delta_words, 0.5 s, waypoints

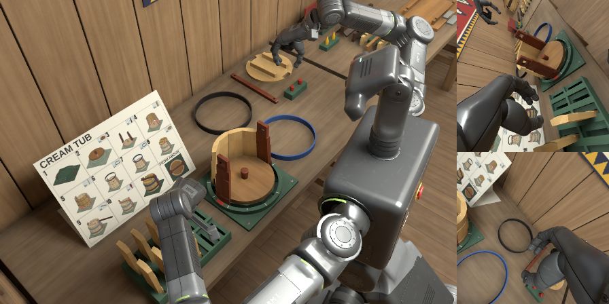R 152 843 1127, 0 100 0, -92 0 38, 40, tips 15 20 124, 24 74 126, 6 74 125, -10 40 66, -22 39 59. L -141 929 642, -30 93 21, -49 4 -87, 28, tips 15 -25 124, 24 -68 125, 6 -68 125, -10 -40 66, -21 -39 60. Base. Camera 1146, -3 74 67, 100 4 0

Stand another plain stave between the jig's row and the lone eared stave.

R right 0 tipaway 0t500499500r500500500l501500500 L left 5 down 21 near 30 tipaway 2 cw 12 tipleft 3 close 1t500500500i500500500m500500500r500500499l500500500 B500500500
